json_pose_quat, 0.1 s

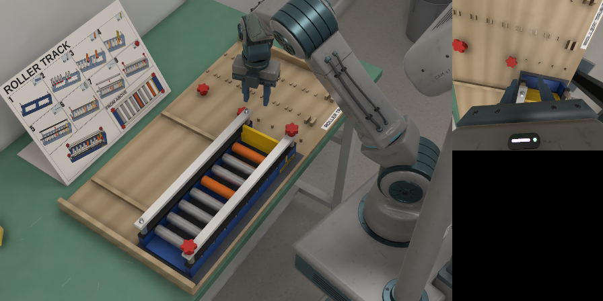R 528 -29 944, 0 0 -100, -88 -48 0, 41. Base. Camera -303 790 2088, 50 -42 -76, -68 -73 -4
{"arm": {"position": [0.528, -0.029, 0.944], "rotation": [0.001, 0.861, -0.508, -0.001], "gripper": 0.041}, "base": [0.000, 0.000, 0.000]}

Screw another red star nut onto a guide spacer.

{"arm": {"position": [0.546, -0.030, 0.935], "rotation": [0.001, 0.948, -0.318, 0.000]}}
